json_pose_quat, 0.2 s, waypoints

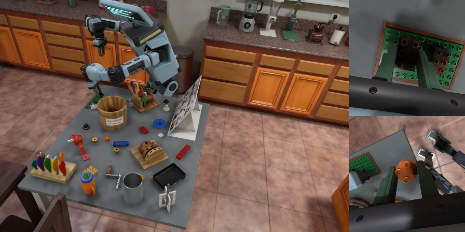R 362 -114 283, 0 0 -100, -78 -62 0, 31. L 464 97 64, -26 22 -94, 66 75 0, 31. Base. Camera 785 1766 1202, -40 -67 -63, -88 47 7
{"right": {"position": [0.362, -0.114, 0.283], "rotation": [0.001, 0.901, -0.433, 0.003], "gripper": 0.031}, "left": {"position": [0.464, 0.097, 0.064], "rotation": [0.161, -0.347, -0.922, -0.059], "gripper": 0.031}, "base": [0.000, 0.000, 0.000]}

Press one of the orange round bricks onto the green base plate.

{"right": {"gripper": 0.000}, "left": {"position": [0.468, 0.095, 0.050], "rotation": [0.160, -0.351, -0.920, -0.059], "gripper": 0.000}}
